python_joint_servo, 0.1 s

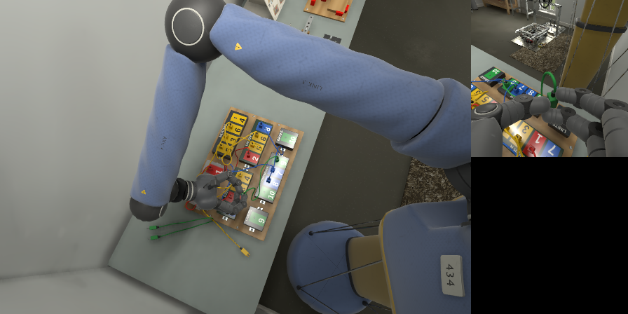R joints 102 28 -139 98 -80 51 45, 526 -287 1091, -81 -4 -59, -7 100 3, 0, tips 0 -10 159, 15 17 164, -15 0 158. Torso joints 935. Base. Camera 507 -107 2005, 4 -32 -95, -100 3 -5
arm.servo_j([1.782, 0.495, -2.424, 1.715, -1.394, 0.888, 0.779])
arm.gripper.move(0.000)
arm.move_thumb(0.000, -0.010, 0.159)
arm.move_index(0.015, 0.017, 0.164)
arm.move_middle(-0.015, 0.000, 0.158)
torso.move(0.935)
base.move(0.000, 0.000, 0.000)

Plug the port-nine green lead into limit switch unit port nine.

arm.servo_j([1.771, 0.375, -2.464, 1.739, -1.337, 0.843, 0.762])
arm.move_thumb(0.000, 0.002, 0.151)
arm.move_index(0.015, 0.000, 0.154)
arm.move_middle(-0.015, -0.005, 0.155)
torso.move(0.933)
